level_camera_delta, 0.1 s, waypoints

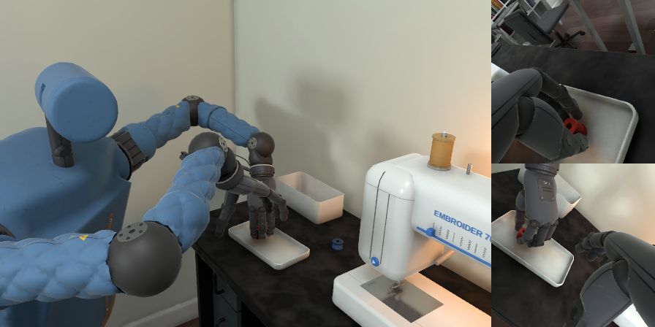R 1 487 852, 0 100 -1, 79 1 61, 96, tips 17 -26 116, 30 119 116, 6 120 117, -19 119 113. L 25 602 1018, 0 100 1, -3 -1 100, 21, tips 17 -28 124, 25 -64 125, 6 -67 125, -14 -59 121. Camera 628, 0 38 93, 100 1 0

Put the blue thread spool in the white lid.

R500500500500500501500t500500500i500500500m500500499r500499501 L500486500501500500522t500512500i501486500m500488500r499486500
